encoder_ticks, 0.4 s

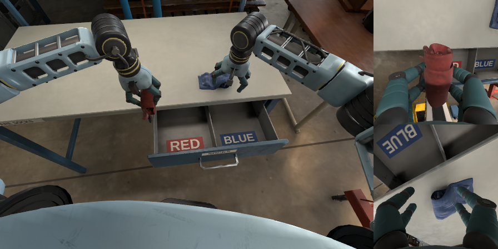R joints 77 24 -79 78 68 -85 -24, 580 -93 889, 21 1 -98, 22 97 6, 79, tips 19 -48 131, 19 48 131, -19 48 131, -19 -48 131. L joints 76 56 -76 118 -98 87 -17, 441 174 924, 11 -11 -99, 21 -97 13, 24, tips 18 19 131, 19 -21 131, -19 -21 131, -19 20 131. Torso joints 663. Base. Head 7 60. Camera 120 9 1346, 49 6 -87, 12 -99 0
2922,2320,1150,2940,2819,1081,1779,79,19,-48,131,19,48,131,-19,48,131,-19,-48,131,2909,2687,1188,3394,929,3041,1856,24,18,19,131,19,-21,131,-19,-21,131,-19,20,131,663,0,0,2048,2126,2732

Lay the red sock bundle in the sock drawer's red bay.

2944,2230,1153,2742,2810,1180,1510,79,19,-48,131,19,48,131,-19,48,131,-19,-49,131,2911,2561,1165,3386,883,3047,1979,22,18,18,130,19,-20,131,-19,-20,131,-19,19,131,662,0,0,2048,2126,2732
